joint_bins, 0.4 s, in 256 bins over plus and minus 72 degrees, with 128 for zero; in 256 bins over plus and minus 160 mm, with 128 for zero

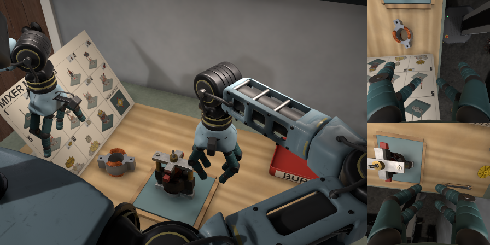R joints 104 57 -97 119 -82 91 -32, 407 -198 203, -1 -2 -100, 8 -100 2, 25, tips 18 -21 131, 19 20 131, -19 20 131, -19 -20 131. L joints 102 59 -93 123 -81 92 -119, 392 193 211, 0 -1 -100, -100 6 0, 112, tips 19 64 132, 19 -71 129, -19 -24 131, -19 24 131. Torso joints 755. Base. Camera -116 -324 780, 72 27 -64, 34 -94 -1

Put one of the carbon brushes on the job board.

128 98 130 121 131 124 161 59 128 128 128 128 128 128 128 128 128 128 128 128 128 128 128 128 128 128 128 255 128 128 128 128 128 128 128 128 128 128 128 128 128 128 128 128
